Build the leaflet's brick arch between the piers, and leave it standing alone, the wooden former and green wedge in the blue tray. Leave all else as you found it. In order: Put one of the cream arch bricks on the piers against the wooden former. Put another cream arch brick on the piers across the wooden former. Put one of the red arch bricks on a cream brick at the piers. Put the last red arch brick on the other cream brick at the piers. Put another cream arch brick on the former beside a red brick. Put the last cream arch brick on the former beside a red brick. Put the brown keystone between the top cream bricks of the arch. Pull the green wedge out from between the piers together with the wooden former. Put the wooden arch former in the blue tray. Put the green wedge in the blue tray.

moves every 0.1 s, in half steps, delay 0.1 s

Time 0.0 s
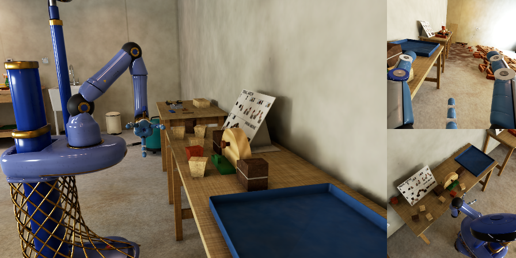C514 R447577532523507403410540482142t500418647i571541647m429541647e427491592

hold
R500494500
R500482500e500482500
R500466500e501466502
R500454500e499454498
R500448500e493450495
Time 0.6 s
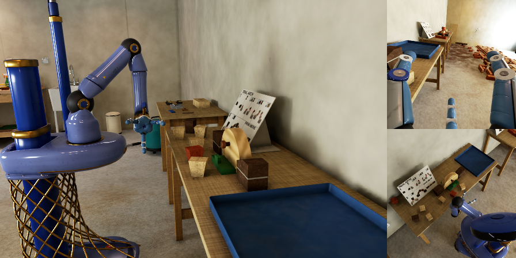C514 R447570532523507403410540482142t500418647i571541647m429541647e426484591

R499452498e495452496
R499460498e500460500
R500464500e504464503
R500464500e505466504
R500474500e508474507
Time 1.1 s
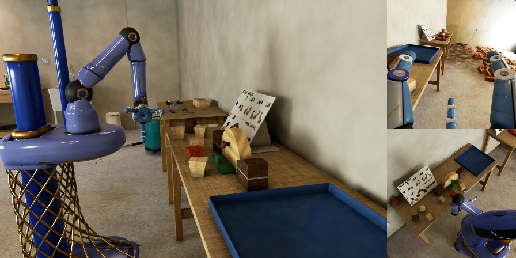C514 R447559532523507403410540482142t500418647i571541647m429541647e426473591

Re507488505
hold
hold
hold
hold
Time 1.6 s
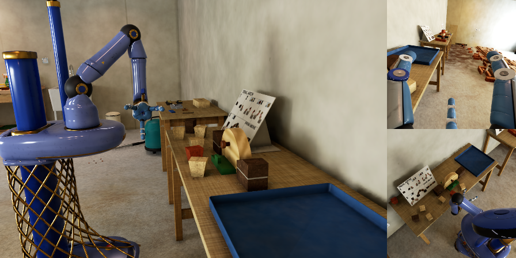C514 R447557532523507403410540482142t500418647i571541647m429541647e427472592

B501500500
B505499502
B512497505
B520495508
R502500499 B527494511
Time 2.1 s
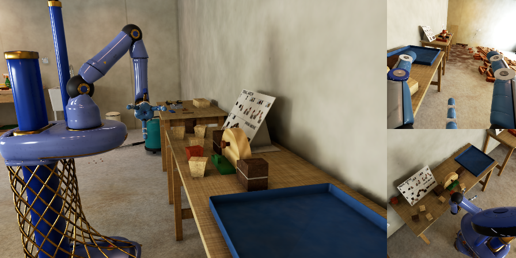C514 R453557532524507403410540481142t500418647i571541647m429541647e431472592

B532493514
B537492516
B540491517
B542491517
B543491517
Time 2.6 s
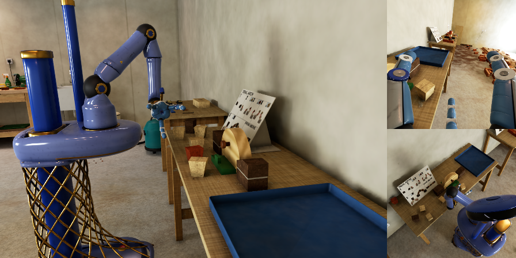C514 R474557534530507405412540476142t500418647i571541647m429541647e449472593

B542491517
B539492516
B535492515
B530493513
B524495509
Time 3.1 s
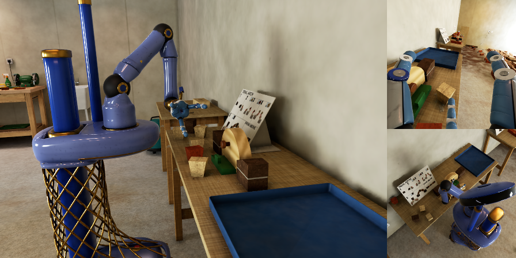C514 R495557537535507407413540471142t500418647i571541647m429541647e467472594

B516497506
B508498504
hold
hold
hold
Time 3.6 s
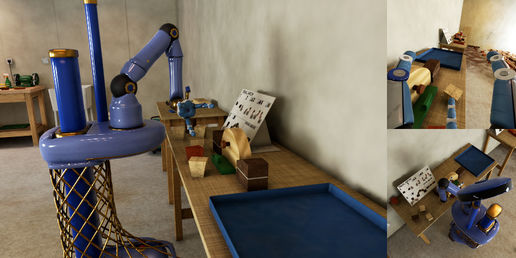C514 R500557538536507407413540469142t500418647i571541647m429541647e471472595

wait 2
R500500500502500499500
R500502504505500493500
R499504512512502484500
R500508521520504473500
R502510529528504463500
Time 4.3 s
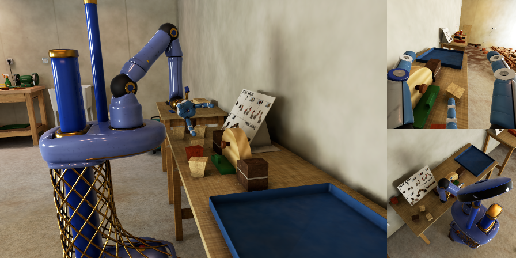C514 R500558540536510407417549473142t500418647i571541647m429541647e469471595

R503512539538506452500e469480505
R501516549548510445500e462476505
R501518561553514438500e460474501
R500520572562518433500e457474496
R497520583569522429500e453470493
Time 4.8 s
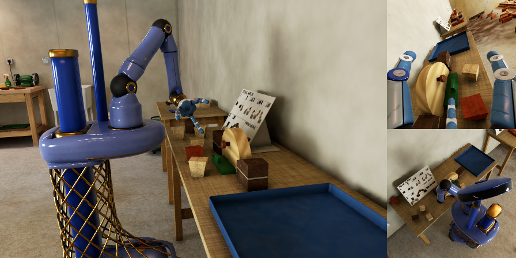C514 R500563554538530412451587509142t500418647i571541647m429541647e460465596

R495518596575528428500e451468490
R494516608582536429500e450468486
R488512618586542431500
R481506626590546436500
R476498633593552445500
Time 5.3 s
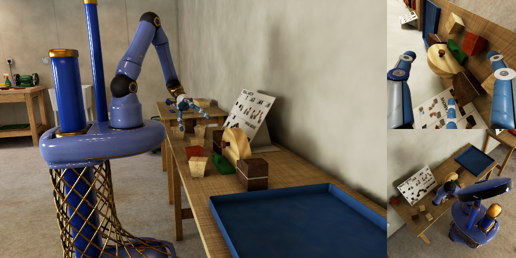C514 R497568583544562434522563574142t500418647i571541647m429541647e447457592

R471488636595556453500
R464480637594558463500
R459472635591556474500
R454464631586556483500
R451460619582554492500
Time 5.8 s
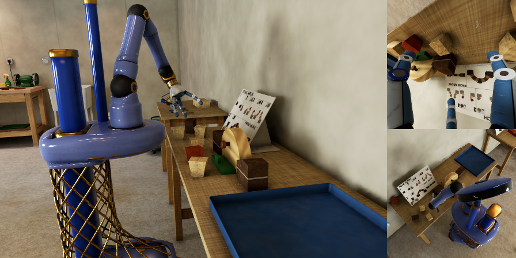C514 R488564621546585476572479566142t500418647i571541647m429541647e436450584

R449456609577550500500
R451454594566546505500
R455454581557538508500
R461460566549532510500
R468466551538524511500
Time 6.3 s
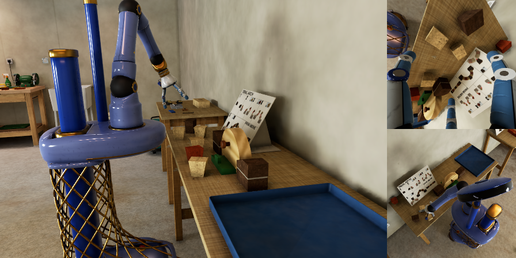C514 R474552648542590513590457508142t500418647i571541647m429541647e430447577

R478474535525516509500
R486484521516510505500
R493494508
hold
hold
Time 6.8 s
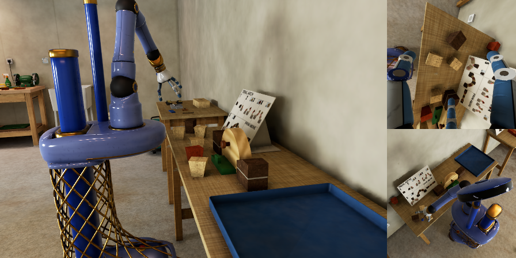C514 R469547655539589524592463490142t500418647i571541647m429541647e429446575

R500510496t500502500i499499500m501499500
R499522494t500507500i494496500m506497500
R496548488t500512500i490494500m510494500e493508522
R492572486t500511500i490495500m510495500
R490592481501500502500t500509500i491495500m509495500
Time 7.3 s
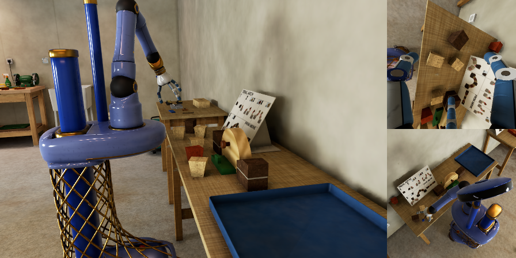C514 R469555653538589524592463490129t500428647i563536647m437536647e428448579

R489598476t500506500i491495500m509495500
R490588478t500505500i491495500m509494500
R492570481t500505500i491495500m509495500
R497546486t500506500i491495500m509495500
R500524491t500507500i497498500m503498500
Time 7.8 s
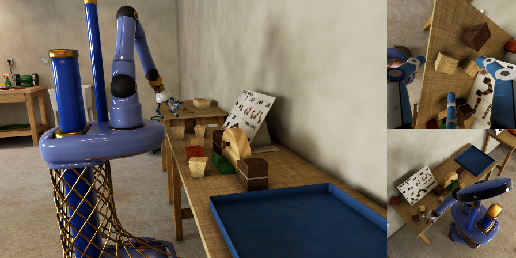C514 R466578649538589524593464490101t500438647i549529647m451529647e424454593

R501508497t500508500i497498500m503498500
R500502500t500498500i497498500m503498500
Rt500506500i486492498m514492498
Rt500501500i499499500m501500500
Rt500505500
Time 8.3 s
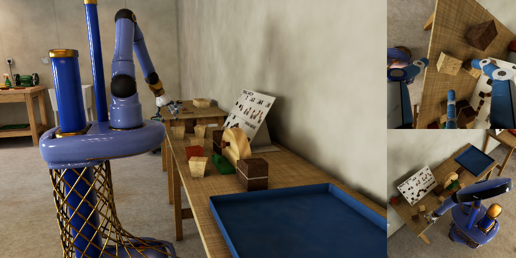C514 R466580648538589524593464490081t500445647i539523646m461523646e422455595

hold
Ri503502500
hold
hold
R503506501
R505514502
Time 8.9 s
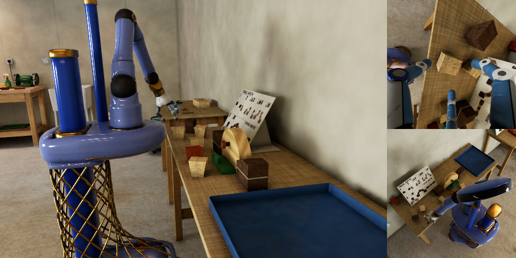C514 R466580648538589524593464490087t500448647i545526647m456526647e422455595

R509530504499502498500
R514544504
R515550503
R519550501
R522548502
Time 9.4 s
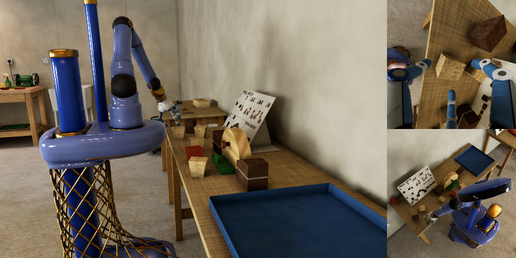C514 R470590649538589523592463490087t500448647i545526647m456526647e412466609

R520546503t500502500i498499500m502498500
R516540500t500508500i493496500m507496500
R513530500t500511500i490494500m510494500
R509520500t500512500i490494500m510494500
R504510500t500512500i489494500m511494500
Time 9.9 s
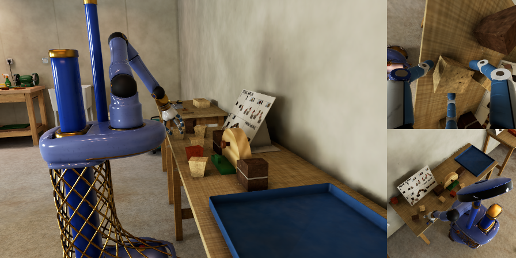C514 R474601649538589523592463490070t500457647i538522647m463522647e405480619

R502504499t500503499i496498499m504497499
Rt500508497i487493496m514492496
Rt500517493i476487490m525486490
Rt500522492i470484487m530483487
hold
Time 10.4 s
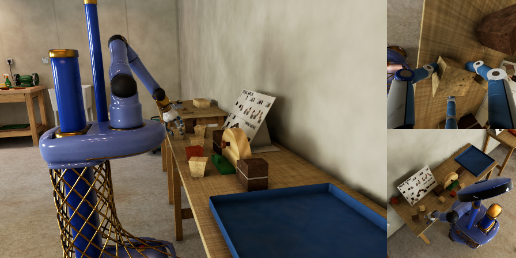C514 R475602649538589523592463490059t500464646i533517646m466519646e405480619

Ri471487488
Rm530484487e502496499
Re520486496
Re537478494
Re539478493
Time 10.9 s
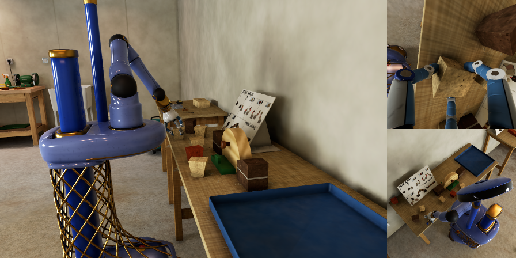C514 R475602649538589523592463490057t500465645i533517646m466519646e410478618

Re535482493
Ri471489488e530486493
Re526488493
Re524490494
Re524490494
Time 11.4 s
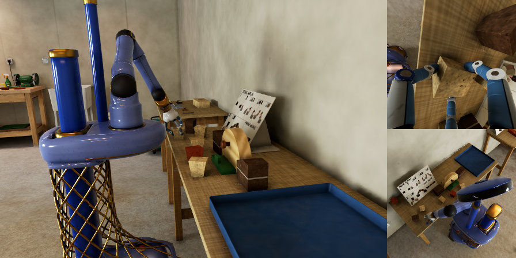C514 R475602649538589523592463490057t500465645i533517646m466519646e417474617

Re524490494
Re524490494
Re524492494
Rt500519494i470490488m530483487e528490492
R499500498e534490491
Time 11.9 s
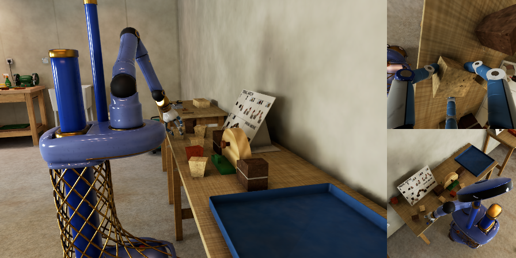C514 R475602649539589523592463490057t500465645i533517646m466519646e423472615

Re538490491
Re545490487
Re553490485
R498494501e537490485
R498488501
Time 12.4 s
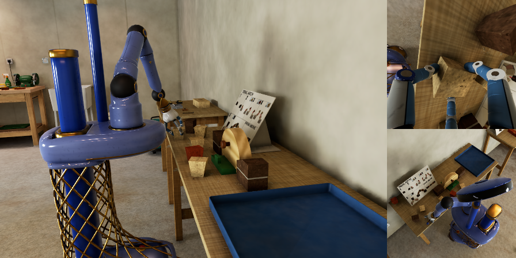C514 R475602649539589523592463490057t500466645i532518646m466519646e434469612

R502474495503502501500
R508460485504504503500i472490489m532485486
R520448469506508503500
R533446455509512504500
R547448439511516508500
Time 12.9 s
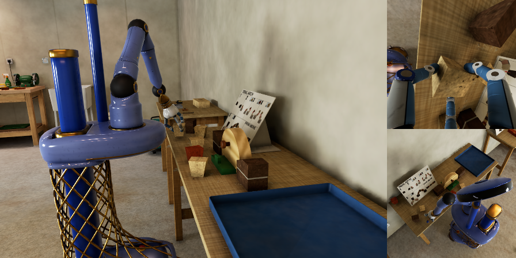C514 R477593645538589525592465484057t500465646i531518645m465518646e437460602

R557452429515518510500
R563452423515518510500i472489489m533486486
R566450419515520510500
R564452420516520512500
R562454421515520510500
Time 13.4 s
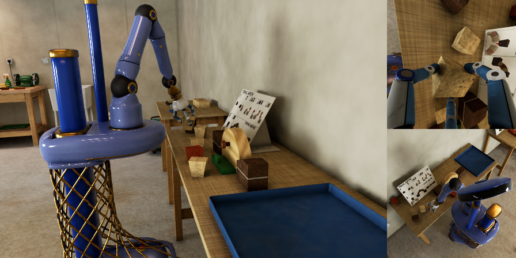C514 R493580625534589531591477465057t500466646i531518645m465518646e451450574

R556458427512518510500
R546462434512516510500t500518494m534486485
R543466436512516510500
R543468432510516510500
R539470429510514510500
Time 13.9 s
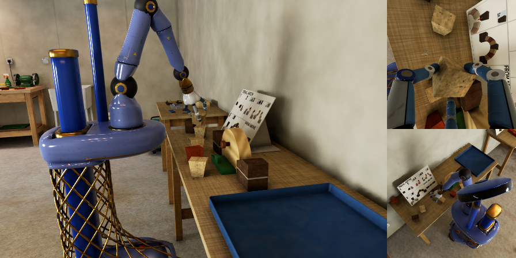C514 R507570607531588535586490449057t500466646i531518645m465519646e453448550

R538470423512516510500
R540468413513518511500
R542464405513520511500
R542464400514520513500
R544464399514520513500
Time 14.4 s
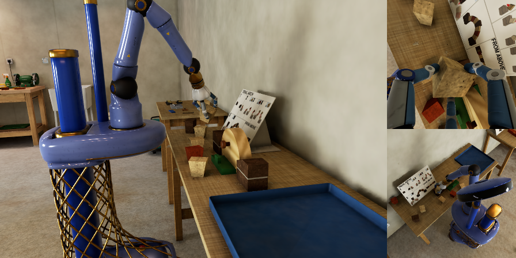C514 R517561584528587540577505436057t500466646i531518646m465519646e448449532

R545466401514520513500
R544466404514520513500
R541466403512520514500t499517495m534487486
R541466403513520516500
R543466402513520516500
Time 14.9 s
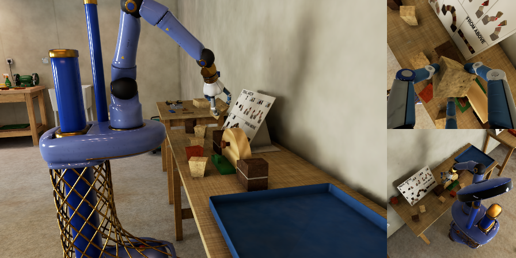C514 R529552558524585547563523426057t500466646i531518646m465519646e447452521

R544468399511518517500
R543470402510518515500
R538482405510518515500
R532500408510520515500
R530520407510520515500e533550444
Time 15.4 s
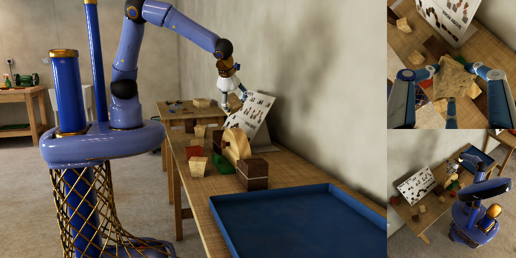C514 R539545532520583552545540420057t500467646i532519646m466520646e455460510

R525540407511518517500t499515494
R521554407511518517500
R518558411511518517500
R516558416510518515500
R516558424508518516500
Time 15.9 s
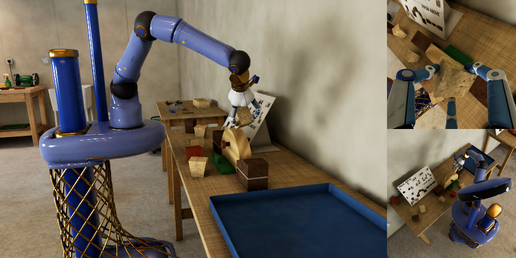C514 R545557508516580558523554419057t500467645i532519646m466520646e465479496

R513554439508516516500
R510548459508514514500
R506536477506512511500
R502522492502508508500
R500510500t499514495m534486484
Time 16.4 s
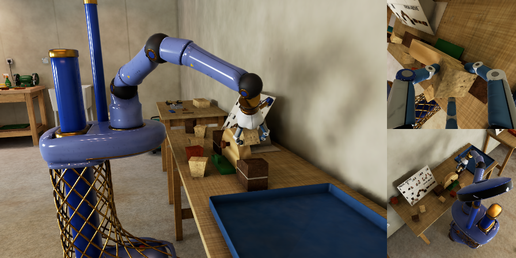C514 R548570495513577562505562422057t500467645i532519646m466520646e472493491

R501502502500502500500
R500498500
hold
hold
hold
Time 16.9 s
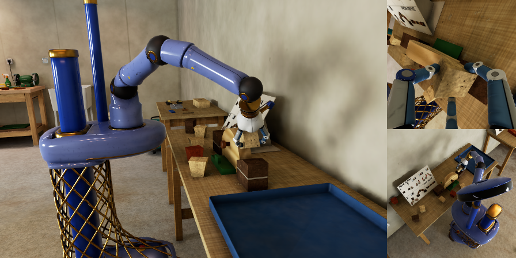C514 R548571495514577562504562422057t500467645i532519646m466520646e472493491

hold
R498502501
R499508503501498502500
R499510503
R498508501t499514496i471490489m534485485
R498508501498498501500
R498508501
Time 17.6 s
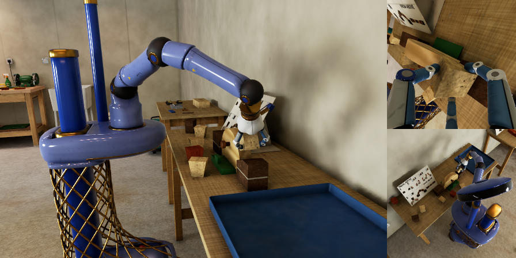C514 R548574496512577562504562422057t500467646i532519646m466520646e473494491

R499508503
R499508503501498502500
R499508503
R501510502
R498508501498500501500
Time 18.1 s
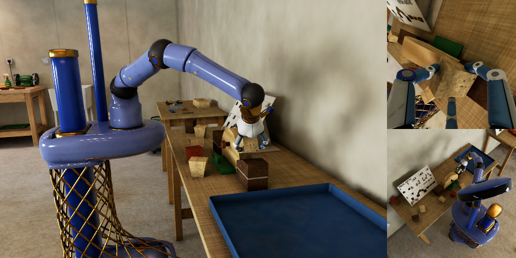C514 R548577497510578562505562422057t500467646i532519646m466520646e475496491

R498508501499498503500
R499508503
R499508503
R498508501500498500500t499513496i471491489
R498508501
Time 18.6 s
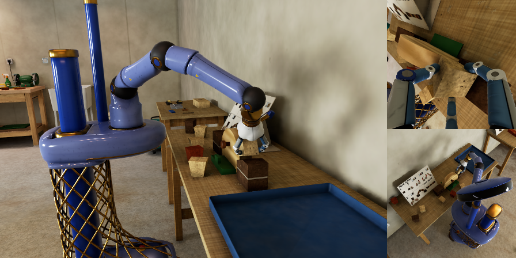C514 R547580497509578562505562422057t500467646i532519646m466520646e476498491

R501508502
R498506501t499513496
R498506501t499513496
R500506500t499513496
R500506500t499513496
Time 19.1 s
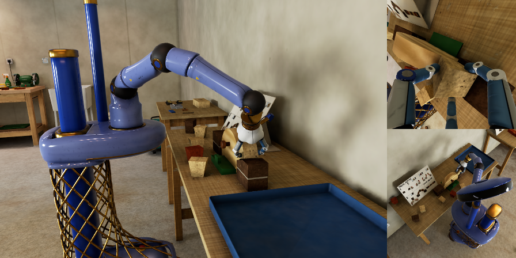C514 R547582497508578562505562422057t500467646i532519646m466520646e476499491

R498506501t499513496
R498508501t499513496m535486484
R500498500t499513496
Rt499513496m534487485
hold
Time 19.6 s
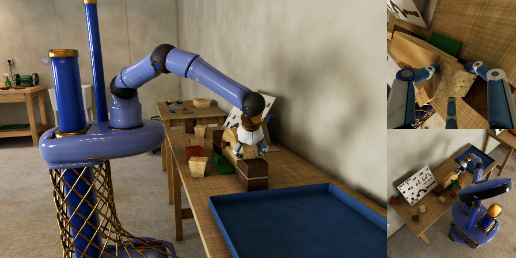C514 R547583497508578562505562422057t500466646i532518646m466520646e476499491

hold
Rt499513496m534486485
Rt499513496i471492489
Rt499508498i482493495m522491493
Rt500501500i497499500m504498500
Rt500499500i501500500m499500500
Rt500499500i501501500m499501500
Rt500498500i501501500m499501500
Rt500497500i501501500m499501500
Rt500492500i504503500m495503500
Ri505504500
Ri503503500m497501500
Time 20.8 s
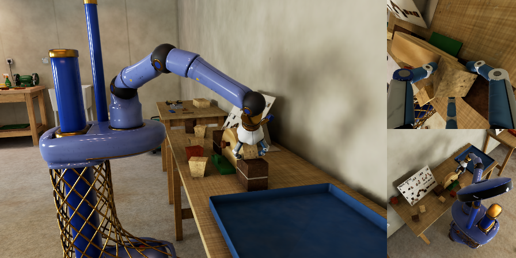C514 R547583497508578562505562422072t500458646i537521646m460523647e476499491

Rt500497500m500499500
Rm502499500
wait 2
R501494497t500495500i505502500m496502500
R502488495t500493500i506503500m494503500
R501476488
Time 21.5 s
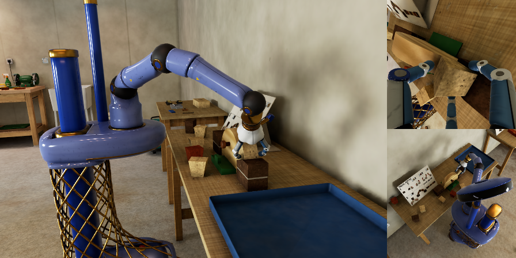C514 R548582497508578562505562422081t500451646i542524646m458524647e476499491

R498466483499498498500
R489464479495496496500
R477470478491492491500
R457484480485486485500
R443498483481482481500
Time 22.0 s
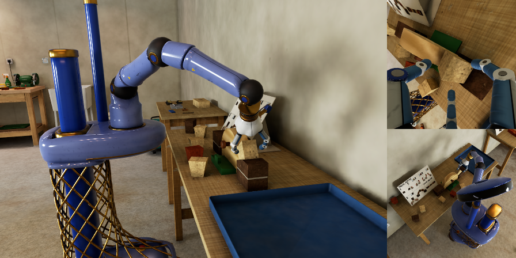C514 R543574491510581557514556418087t500448646i544526646m455526647e471491491

R441504486480480479500
R449504489478480480500
R469502494477478483500
R492498498477478483500
R504498495474476482500
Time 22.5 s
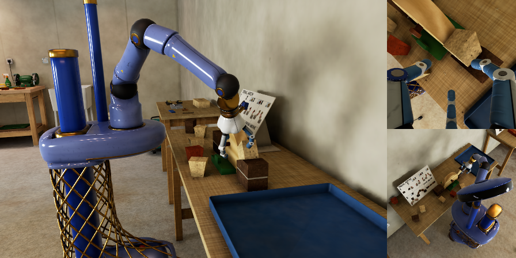C514 R533575488517589542540533414087t500448646i544526646m455526647e460478493

R502498490474476482500
R483498482475476484500
R462502475475478486500e459472504
R447506469475478486500e451472501
R442506468475476486500
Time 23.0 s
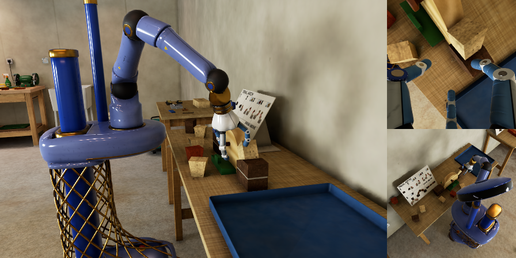C514 R526576482523594525561506421087t500448646i544526646m455526647e451471495

R439508467473474487500
R436508466474476489500
R438508465474476489500
R441508466473476492500
R440508469473476492500
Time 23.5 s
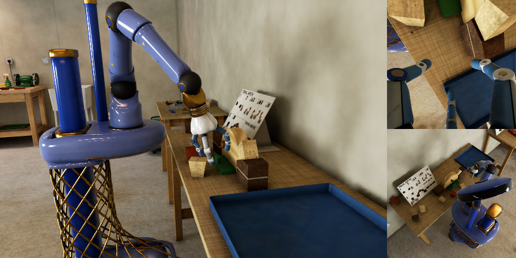C514 R510578472530595507577481439087t500448646i544526646m455526647e438465497

R439506467471476493500
R438508465472476495500
R438508465470476495500
R439508467470476495500
R440508469471478497500
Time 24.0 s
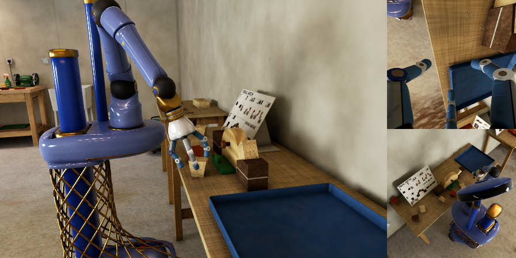C514 R494581462536593490586462466087t500448646i544526646m455526647e426461499

R448508471474480498500
R458506477477484499500
R471504484484490500500
R482502492491494500500
hold
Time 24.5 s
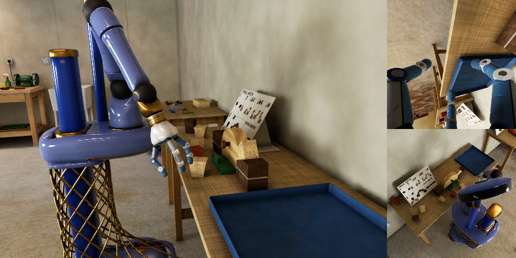C514 R484582457540589478589457485087t500448646i544526646m455526647e421461500

hold
hold
B501503500
B504512500
B508524500
